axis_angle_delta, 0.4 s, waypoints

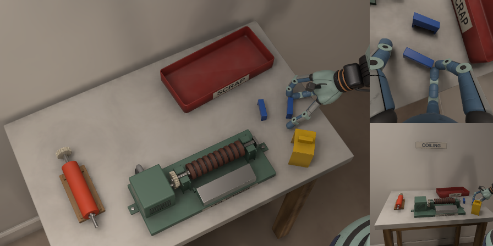R 236 -432 819, 70 11 -71, 15 -99 0, 58, tips 0 -83 145, 8 12 144, -7 11 140. Base. Camera 284 392 2109, 14 -45 -88, -96 -29 -1

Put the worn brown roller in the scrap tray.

position: 0.6 0.6 10.6; rotation: 0.45 -0.03 0.89 1.0; gripper: 5.0; thumb: 0.0 0.5 0.1; index: 0.0 -0.6 0.3; middle: -0.2 -0.5 0.7
base: 0.0 0.0 0.0
